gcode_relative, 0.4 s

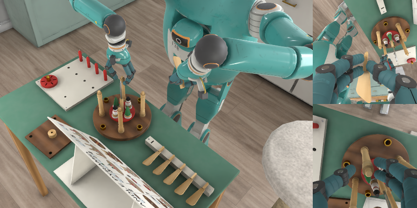R 391 -121 131, -1 5 -100, -23 97 5, 29, tips 0 -23 146, 12 22 147, -12 23 147. L 432 174 337, -29 -41 -86, 81 -59 0, 1, tips 0 10 145, 12 -8 146, -12 -8 147. Base. Camera 1012 501 976, -54 -39 -75, -62 78 4

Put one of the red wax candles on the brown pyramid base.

T1 G91 G1 X-4.3 Y-18.6 Z37.4 A0.0 B-0.1 C1.0 S28.2
T2 G91 G1 X0.0 Y0.0 Z0.0 A0.0 B0.0 C0.0 S0.0
